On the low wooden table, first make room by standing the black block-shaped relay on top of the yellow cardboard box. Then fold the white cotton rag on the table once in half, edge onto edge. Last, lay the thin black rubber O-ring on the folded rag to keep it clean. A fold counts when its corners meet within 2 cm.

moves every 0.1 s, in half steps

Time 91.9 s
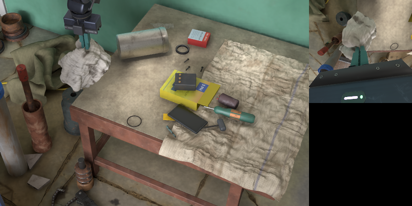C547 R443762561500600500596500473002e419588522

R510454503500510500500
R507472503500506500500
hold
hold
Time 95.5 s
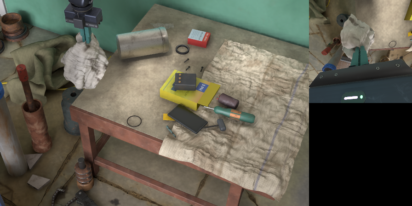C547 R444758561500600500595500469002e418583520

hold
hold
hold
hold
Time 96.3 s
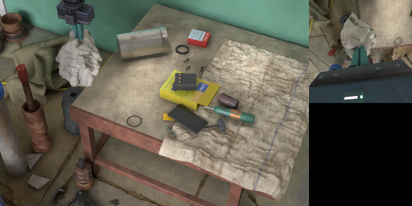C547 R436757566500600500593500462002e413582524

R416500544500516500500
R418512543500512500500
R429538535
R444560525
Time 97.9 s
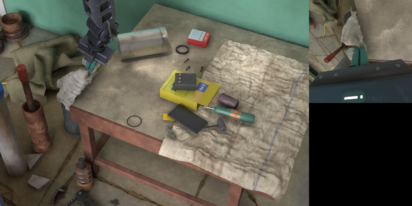C547 R445789559471595514585533458002e451618501

R580518461512500521500
R581518462512500521500
R582518464511500519500
R583518469507500517500
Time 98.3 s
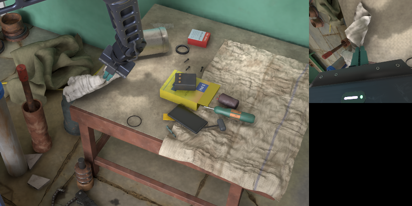C547 R460792552459589521580546461002e465631480

R585516472505500511500
R588516475
R584516480502500503500
R575514484
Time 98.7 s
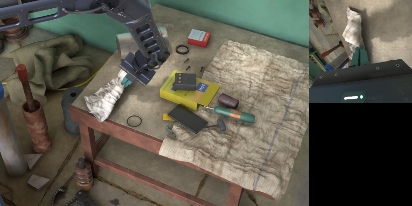C547 R476795547455586522578550462002e469641471

R562512488
R547508491
R528504495
hold
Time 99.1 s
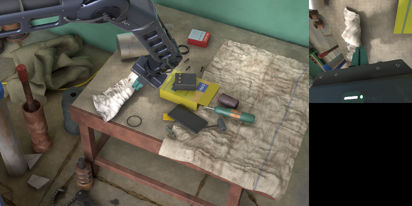C547 R484797546455586523578550462002e470646469

hold
R500500500
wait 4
R497506502
R493512505
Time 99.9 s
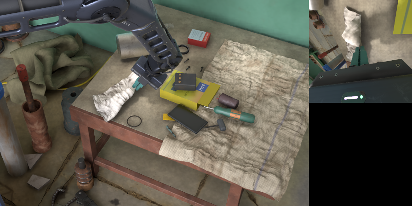C547 R484797546455586523578550462002e470646469

R491516504
R492514503500500500512
R497510502
R498504501
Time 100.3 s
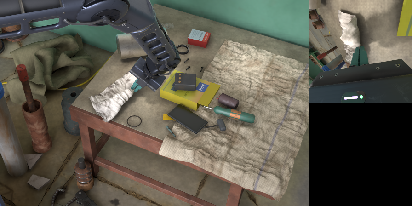C547 R483800547455586522578550462012e470648470

hold
R500498500500500500512
hold
hold
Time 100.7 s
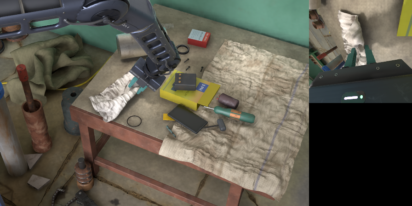C547 R483800546455586522578550462026e470648470

hold
hold
R502496499
R511480495
R519460489500500500506
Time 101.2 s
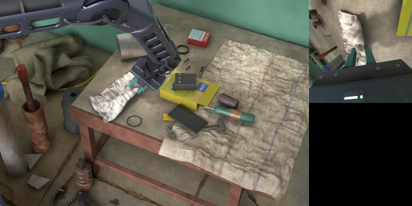C547 R483799546455586522578550462026e470647470

R528438480499500498500
R525426473498500497522
R510422459498500494500
R488428448497500492513
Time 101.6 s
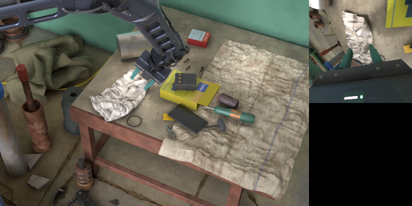C547 R487786542457588522579548462048e470635466

R473440444496500491500
R469448449493500490508
R472458456494500492500
R476466466495500493500
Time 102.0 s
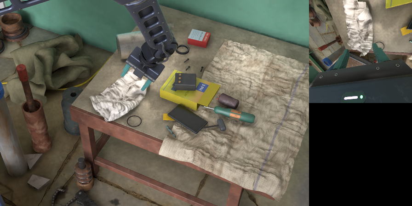C547 R482776532462591519581542460069e469618462

R487480478
hold
R499498498
hold
hold
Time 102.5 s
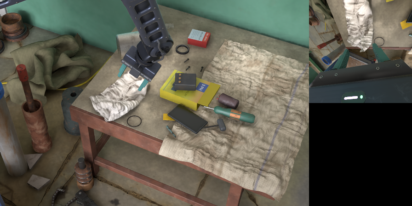C547 R480774529464591518582541460069e468614461

R494502499496500491497
R486506498492498481493
R476510497488498472500
R473514492484496467489
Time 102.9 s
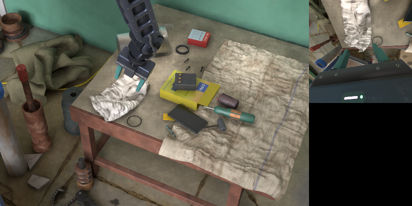C547 R478775529475596513587528459066e464609469

R471512493482496461500
R473510492481496459495
R473510492482498461500
R475508493482498464496e385478659
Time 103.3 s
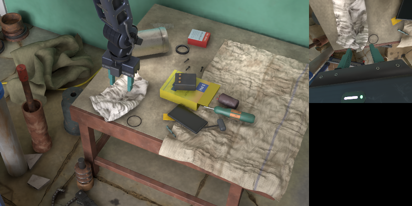C547 R472778527499600502591502459049e449600495

R475508493483498465500e378494657
R478508493484498467500
R478510493485498469496
R481510494485496469500
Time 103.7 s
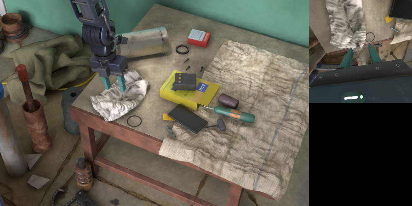C547 R468779526519598493590480461045e427600522

R481512494485496469495
R484514494485498469500
R484518492484498467500
R486520490486498466496
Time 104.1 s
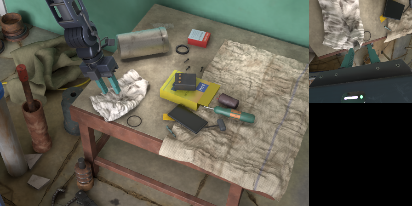C547 R465782525538591484584459465036e397612546

R486524490484498463500
R488524489485498462500e297650579
R486526490485496464500
R490522490487496468496
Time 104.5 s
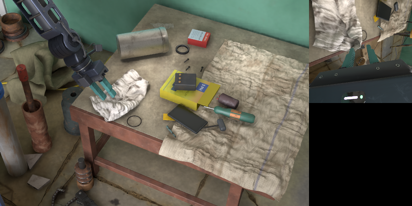C547 R463786523557579478574439471032e363637562

R490520492489498474500
R494514495492498479500
hold
R499504498
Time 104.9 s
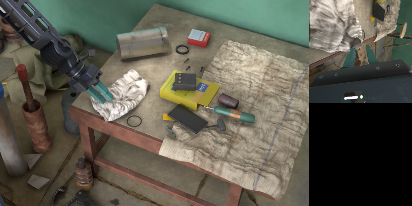C547 R462789522566571475566429475032e341656563

hold
hold
hold
R508504501500500500497
R518510505
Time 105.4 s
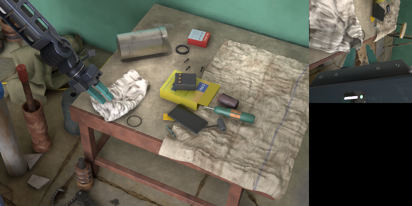C547 R462789522566571475566429475032e341657563

R524516503
R523520498
R523522494
R521522492
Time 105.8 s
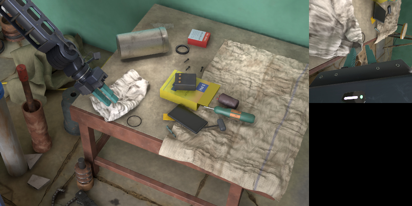C547 R467792522566571475566429475029e345660563

R519520492
R515516494
R509510496
hold
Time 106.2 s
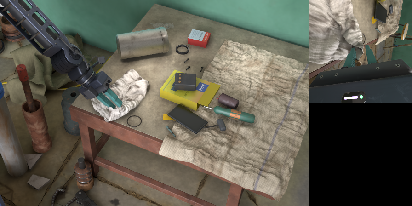C547 R470796521566571475566429475029e349663562

hold
R500498500500500500495
hold
hold
R500500500
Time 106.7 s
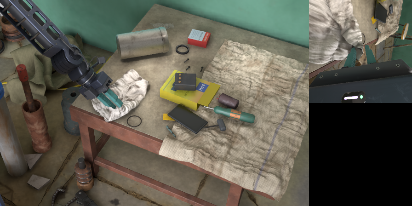C547 R470796521566571475566429475024e349663562

R500500500500500500491
hold
R500500500500500500493
hold
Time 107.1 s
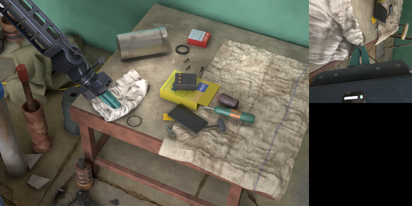C547 R470796521566571475566429475006e349664562

R500500500500500500495
hold
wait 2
R498498501
R497496502
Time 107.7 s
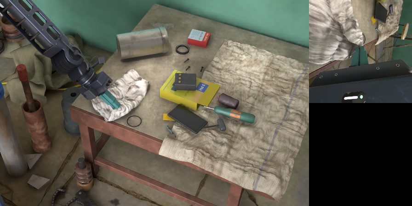C547 R470796521566571475566429475002e349664562

R492490503
R487482506
R482476510
R487482509
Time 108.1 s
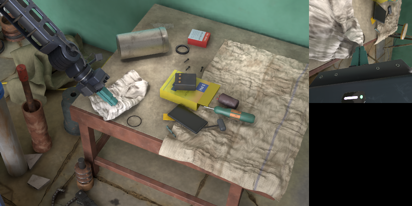C547 R467792522566571475566429475002e346661563

hold
hold
hold
R488494511501510502500
R476488522502518503500
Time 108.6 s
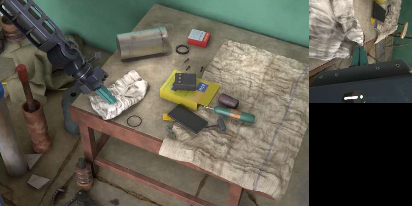C547 R466792523565571473566430473002e346659563

R464486535501526504500
R463494541501526504500
R461504545502526506500
R462512546503526505500
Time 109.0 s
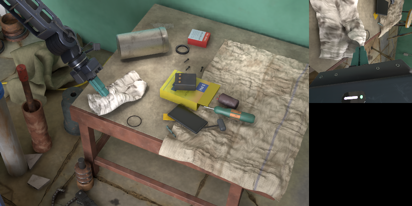C547 R459791531558573464562432461002e343654564

R463520545503526505500
R468528545503524505500
R471534542503522505500
R473536541503520505500
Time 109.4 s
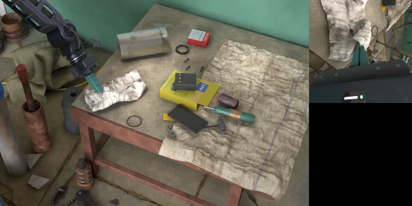C547 R453796539549576457558435451002e343655564

R475538537502516503500
R479538532501512502500
R483536524
R485530518
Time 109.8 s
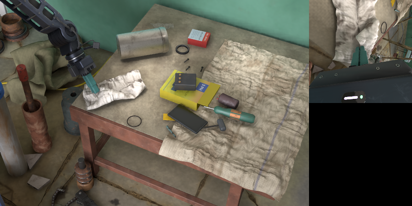C547 R449803545546576454555436447002e343660563

R492518510
hold
hold
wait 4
R498500501500500500510
